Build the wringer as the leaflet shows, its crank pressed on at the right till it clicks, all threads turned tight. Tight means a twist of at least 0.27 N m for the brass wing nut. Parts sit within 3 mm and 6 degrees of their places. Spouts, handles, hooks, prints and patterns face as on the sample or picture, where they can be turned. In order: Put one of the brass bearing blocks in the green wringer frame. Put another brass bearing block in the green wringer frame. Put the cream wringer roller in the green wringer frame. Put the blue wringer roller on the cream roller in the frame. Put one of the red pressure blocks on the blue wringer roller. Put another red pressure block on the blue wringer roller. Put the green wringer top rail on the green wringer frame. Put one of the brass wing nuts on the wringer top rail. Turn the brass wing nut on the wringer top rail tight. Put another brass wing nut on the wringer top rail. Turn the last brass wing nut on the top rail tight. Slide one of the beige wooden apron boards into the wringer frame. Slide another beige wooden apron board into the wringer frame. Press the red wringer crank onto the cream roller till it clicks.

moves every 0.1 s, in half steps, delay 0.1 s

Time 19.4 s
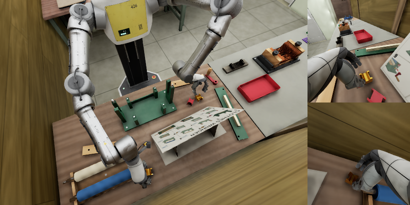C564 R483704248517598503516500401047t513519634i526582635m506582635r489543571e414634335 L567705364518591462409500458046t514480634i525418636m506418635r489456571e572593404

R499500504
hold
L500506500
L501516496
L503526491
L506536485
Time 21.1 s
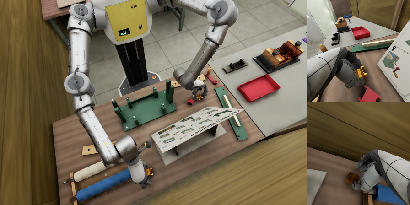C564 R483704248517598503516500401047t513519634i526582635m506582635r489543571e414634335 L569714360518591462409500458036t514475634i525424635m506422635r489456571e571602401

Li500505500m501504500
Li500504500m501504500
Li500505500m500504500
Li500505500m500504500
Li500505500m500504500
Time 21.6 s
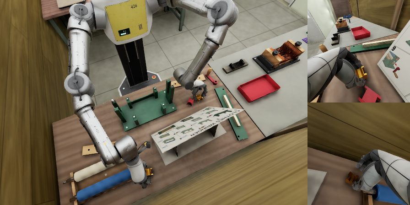C564 R483704248517598503516500401047t513519634i526582635m506582635r489543571e414634335 L569714360518591462409500458033t514478634i525430635m507428635r489456571e571602401

Li500500499m500504500
Li500499500m500504500
Lm500505500
Lt501489498i499505499m500503498r500500499
Lt502479496i499510497m499506497r500500497
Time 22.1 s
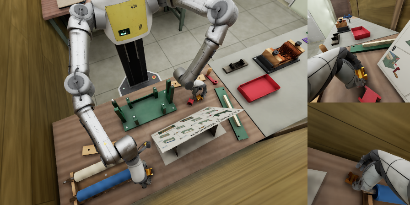C564 R483704248517598503516500401047t513519634i526582635m506582635r489543571e414634335 L569714360518591462409500458031t514479634i526432636m507433636r489456571e571602401

Lt503471493i498512496m499510495r500500497
Lt502473493i498512496m499511495r500500497
Lt502473493i498514496m499513495r500500497
L499496503t502473493r500500497
L499486503t502473492r500500497
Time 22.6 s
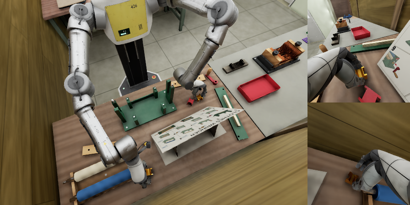C564 R483704248517598503516500401047t513519634i526582635m506582635r489543571e414634335 L569714360518591462409500458026t514476634i525434635m506433635r489456567e571602401

L501474502t502473492i498513495r500499497
L501462502t502473492r500499497
L499458503t502473492r500499497e501462510
L499464503t502473492e498468507
L499476503t502473492r500499498
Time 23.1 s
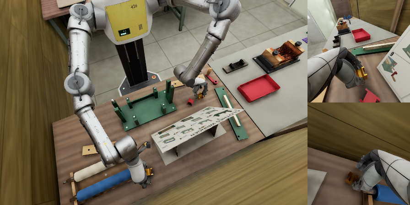C564 R483704248517598503516500401047t513519634i526582635m506582635r489543571e414634335 L569707360518591462409500458026t514476634i526434635m506433635r489455562e572596403

L499490503t502473492r500498499
Lt502473492
Lt502473492
Lt501473492
L494494502t501473492m500513494
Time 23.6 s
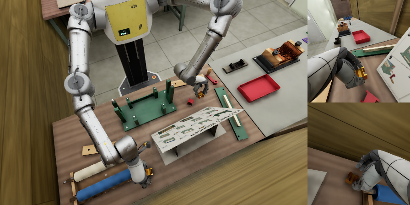C564 R483704248517598503516500401047t513519634i526582635m506582635r489543571e414634335 L569704360518591462409500458026t514476634i526434635m506433635r489453560e572593403

L486482502t501473492
L472464505t501473492
L458440507t501473492
L451420510t501473492
L450408514t501473492
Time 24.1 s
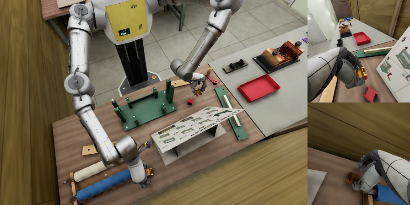C564 R483704248517598503516500401047t513519634i526582635m506582635r489543571e414634335 L562695361518591462409500458026t514476634i526434635m507433635r489453560e570588404

L448404515t501473492
L446404514502500499500t501473492e473432515
L437410508t501473492e465438507
L424418500t501473492e458448499
L415428492t501473492e448458490
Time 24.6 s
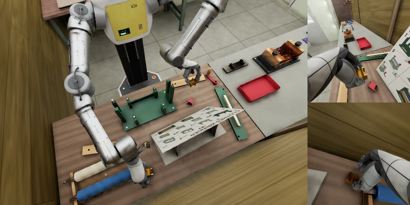C564 R483704248517598503516500401047t513519634i526582635m506582635r489543571e414634335 L548671363518591462409501458026t514476634i526434635m507433635r489453560e564571407

L410436488t501473492
L408446484t501473492
L409454479500502500500t501473492
L422464481t501473492
L443476487t501473493
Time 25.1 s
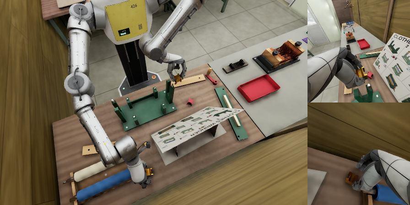C564 R483704248517598503516500401047t513519634i526582635m506582635r489543571e414634335 L525656359519591463409501458026t514476634i526434635m507433635r489453560e550563403

L467486494t501473493
L485494499t501473492
Lt501473492
L501500504t501473492
Lt501473492
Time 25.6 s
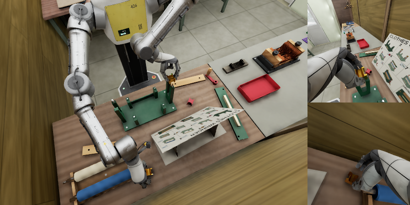C564 R483704248517598503516500401047t513519634i526582635m506582635r489543571e414634335 L519654357518591463409501458026t514476634i526434635m507433635r489453560e543562401

Lt501473493
Lt501473493
Lt501473493
Lt501473492
Lt501473492
Lt501473492
Lt501473493
Lt501473493
L501500504t501473493
Lt501473492
Lt501473492
Lt501473492
Lt501473493
Lt500473493
L501508504500498500500t500473493
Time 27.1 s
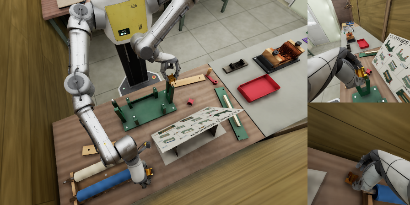C564 R483704248517598503516500401047t513519634i526582635m506582635r489543571e414634335 L519654357518591463409501458026t514476634i526434635m507433635r489453560e543562401

L501516504501498502500t500473493
L501524504t500473492
L501526504t500473492
L501530504t500473492
L499530504t500473493
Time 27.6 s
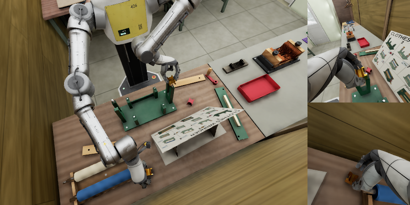C564 R483704248517598503516500401047t513519634i526582635m506582635r489543571e414634335 L519659357518591463409501458026t514476634i526434635m507433635r489453560e543564399

L499528504t500473493
L501526504t500473493
L501516504t500473493
L501506504t500473492
Lt500473492
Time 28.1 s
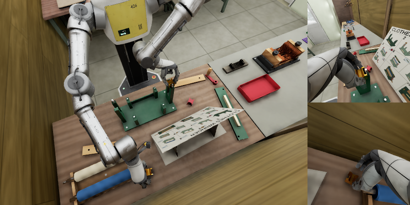C564 R483704247517598503516500401047t513519634i526582635m506582635r489543571e414634335 L519664357518591463409501458026t514476634i526434635m507433635r489453560e543569396

Lt500473492
L501502504t500475493i498512496m499511495
L501512502t499478495i498510497m499510496e497504497
L501526502498500501500t499481495i498509497m499509496e492512490
L499536504491500497500t499483496i499508497m500508496
L498540507483500493500t499484496
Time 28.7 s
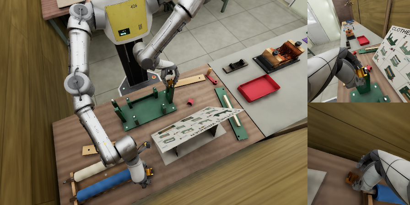C564 R483704248517598503516500401047t513519634i526582635m506582635r489543571e414634335 L519667357518591463409500458027t514476634i525434636m507433635r489453560e542570395

L497540509475500489500t499485497i499507498m500507497
L499538509468500487500t499485497
L499542509471500489500t499485497i499506498
L498544507476500491500t499485497m499506498
L499550504485500494500t498486497
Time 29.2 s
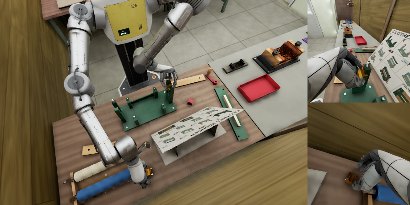C564 R483704248517598503516500401047t513519634i526582635m506582635r489543571e414634335 L518677358525579445409499458027t514477634i526434635m507434635r489453560e533576389

L501552504t498486497
L501550504t498486497
L501544504t498486497
L501532502t498486497
L501522504t499489498i499505498m500504498
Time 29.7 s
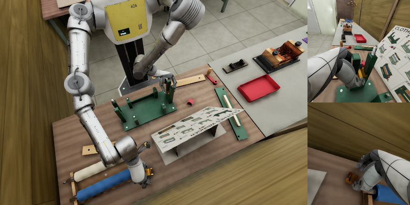C564 R483704248517598503516500401047t513519634i526582635m506582635r489543571e414634335 L518689358527575440409499458027t514477634i526434635m507434635r489453560e529587384

L501512504t499496500i500502500m500502500
Lt500501500i500499500m500500501
Lm500499500
Li500499500
Lt500500499i500499500m500499500
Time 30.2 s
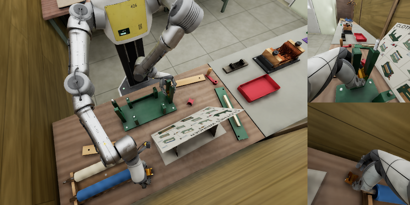C564 R483704248517598503516500401047t513519634i526582635m506582635r489543571e414634335 L519692358527575440409499458031t514479634i526433635m507432635r489453560e528590383

L501502502t500502500i500497500m500497500
Lt499505500i500492500m500492500r500501503
Li500488500m500489500r500503506
Lt500502500m500491500r500503507
Lt500499500r500501506
Lt500497500r500500504
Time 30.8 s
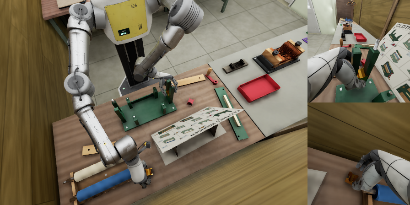C564 R483704248517598503516500401047t513519634i526582635m506582635r489543571e414634335 L518692358527575440409499458047t513484634i526421635m507421635r489456566e528590383

Lt501497500r500500503
Lt501497500
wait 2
L496490514
L492478526
L485462539
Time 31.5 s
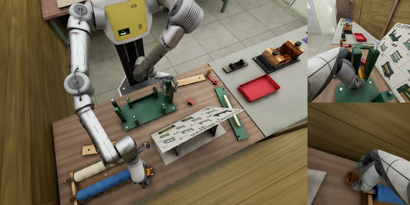C564 R483704248517598503516500401047t513519634i526582635m506582635r489543571e414634335 L518692358527575440409499458044t514480634i526420635m507419635r489456571e528589383

L481448546e494452515
L480436549e494442519
L483434545e497440522
L488444533
L493460523
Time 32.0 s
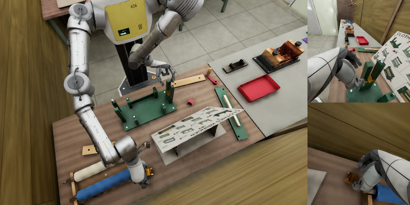C564 R483704248518598503516500401047t513519634i526582635m506582635r489543571e414634335 L514677369527575439409499458044t514480634i526420635m507419635r489456571e526577387

L497480511
L499494504
hold
hold
R502510506 L513504508504506501500t500501500i500499500m500499500
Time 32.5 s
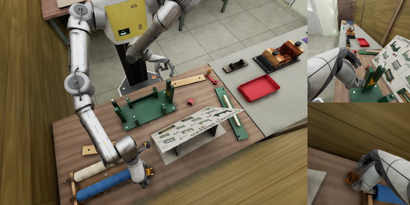C564 R483704248517598503516500401047t513519634i526582635m506582635r489543571e414634335 L513672372527575440409499458044t514480634i526420635m507419635r489456571e526573389

R504522507 L528508514509516503500
R507536508 L546514519514526504500
R509540508 L557522519516532503500
R507538508 L562534515517534501500
R504530507t500502500i500498500m500499500 L562544509518534498500
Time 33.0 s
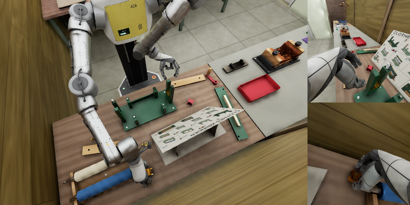C564 R484711248517598503516500401047t513519634i526582635m506582635r489543571e417638336 L520674374516581443404500473046t514480634i526419635m507418635r489456571e536571392

R502516506t501505500i500495500m500496500 L563554500517536494500
Rt501505500 L565562491515536493500
Rt501505500i500495500m500496500 L565566481510538492500e540522508
Rt501504500i500495500m500496500 L565566472509538495500e544524511
Rt501504500i500495500m500496500 L563558462509538497500e577530529
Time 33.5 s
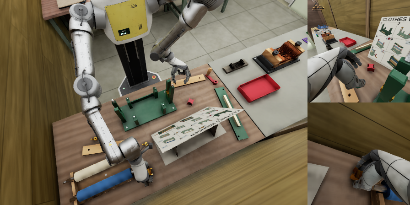C564 R485715248517598503516500401036t514524634i526577635m506578635r489543571e419641337 L536689373502588452400505506046t513480634i526419635m507418635r489456571e549576395

Rt501504500i500495500m500496500 L564550452510538499500e610536552
Rt500501500i500498500m500496500 L564540445509538501500e618532571
Rt500499500i500500499m500496500 L562528444508536506500e603522576
Rt500505499i500497499m500499500 L548514453506528506500e576514565
Rt502517496i499492498m500496498r500500497 L533504466504520505500e552510550
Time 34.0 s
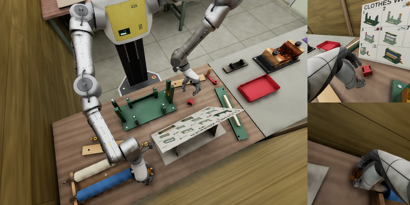C564 R485715248517598503516500401030t514526635i526572635m506572635r489543571e419641337 L551701361487592462408503539046t513480634i526419635m507418635r489456571e572584407

Rt503526492i498488497m500492496 L517500480e528506529
Rt503526492i498487497m500489496r500500497 Le512502511
Rt502525492i498486496m500489496r500500497 L500500500500500500500
Rt502524492r500500497
Rt502525492r500500497
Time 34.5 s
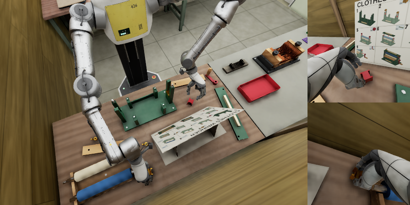C564 R485715248517598503516500401026t515529634i526572635m507572635r489544567e419641337 L555701356481592466412500547046t513480634i526419635m507418635r489456571e580585414

R499498504t502525492r500501497
R499488504t502525492r500501497
R499478504t502525492r500501497
R497464505t502525492
R497456505t502525492r500501498
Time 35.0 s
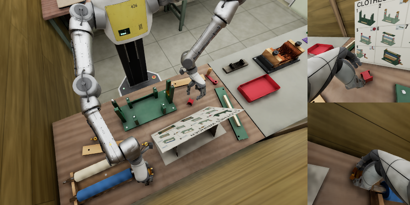C564 R485713248517598503516500401026t515529634i526571635m507572635r489545562e419639337 L555701356481592466412500547046t513480634i526419635m507418635r489456571e580585414

R497458505t502525492
R497468505t502525492r500502499
R499484504t502525492
R499492503t502525492
R499498504t502525492
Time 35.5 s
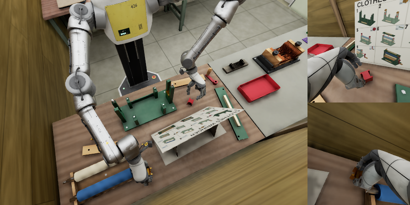C564 R485705248517598503516500401026t515529634i526571635m507572635r489547560e415634335 L555701356481592466412500547046t513480634i526419635m507418635r489456571e580585414

Rt502525492
Rt502525492
Rt502525492
Rt502525492 L498502501
Rt502525492 L496502501
Rt502525492
Rt502525492
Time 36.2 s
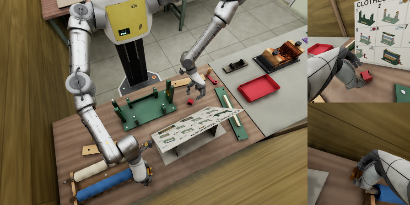C564 R485705248517598503516500401026t515529634i526571635m507572635r489547560e415634335 L555702356481592466412500547046t513480634i526419635m507418635r489456571e580586414

Rt502525492
Rt502525492
R495494510500504500500t502525492
R490486522500510500500t502525492
R482474540500518500500t502524492
R469462559500526500500t502524492
R459452573500534500500t502525492
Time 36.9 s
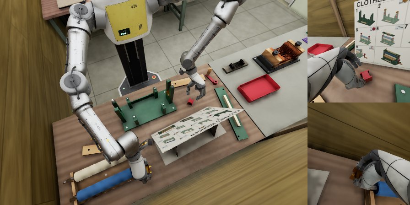C564 R484703252518598502509500400026t515529634i526571635m507572635r489547560e410629334 L555702356481592466412500547046t513480634i526419635m507418635r489456571e580586414

R455448582500538500500t502524492
R456446584500540500500t502524492
R456448584503540501500t502524492
R457448581503540501500t502524492
R457448581503540501500t502524492m499489496
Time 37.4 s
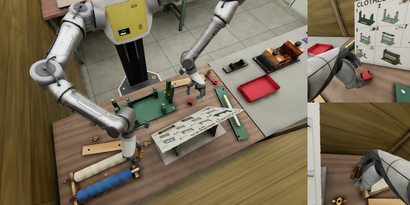C564 R473690271519598494477499403026t515529634i526571635m507572635r489547560e394611334 L555701356481592466412500547046t513480634i526419635m507418635r489456571e580586414

R456448584503540501500t502524492
R456448584503540503500t502524493
R458448583503540503500t502524493
R458446583503540501500t502524492
R458448583501540502500t502525492
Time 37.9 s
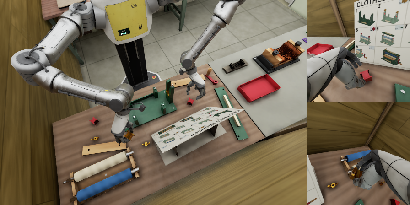C564 R462677291516598489445499417026t515529634i526571635m506572635r489547560e387600336 L555701356481592466412500547046t513480634i526419635m507418635r489456571e580586414

R458448583501540502500t502525492
R460448583503540501500t502524492
R458448583503542501500t502524492e506448513
R459450581503540503500t502524492e513422519
R462450578503538501500t502524492e517410526
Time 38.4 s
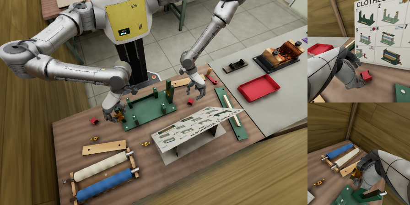C564 R451664311512598483419500441026t515529634i526571635m506572635r489547560e384591338 L554702356481592466412500547046t513480634i526419635m507418635r489456571e580586414

R467458566503532501500t501524492e513422527
R476470548503524501500t501524492e512440523
R484482528503514501500t501524492e512460517
R494492515503506501500t501524493e512472511
R498496507t501524493e510484505
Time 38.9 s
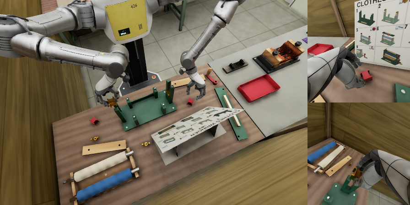C564 R444655325507598481407500462026t515529634i526571635m506572635r489547560e386574344 L555701356481592466412500547046t513480634i526419635m507418635r489456571e580586414

R499498504501502502500t501524492e507492502
Rt501524492
Rt501524492
R499500503t501524492
Rt501524492
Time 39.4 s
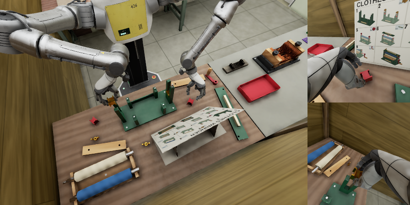C564 R443654326506598482407499463026t515529634i526571635m506572635r489547560e388572345 L555701356481592466412500547046t513480634i526419635m507418635r489456571e580586414

Rt501524493
Rt501524493
Rt501524492
Rt501524492m500490496
Rt501524492
R501502502t501524492
Rt501524493
Rt501524493
Rt501524493
Rt501524492
R499500503t501524492
R499508503t501524492
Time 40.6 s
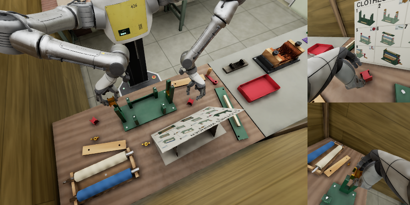C564 R443655326506598482407499463026t515529634i526571635m507572635r489547560e388572345 L555701356481592466412500547046t513480634i526419635m507418635r489456571e580586414

R499516503t501524492
R499524503500498500500t501524493
R501526502t501524493
R499528503t501524493
R499528503t501524492
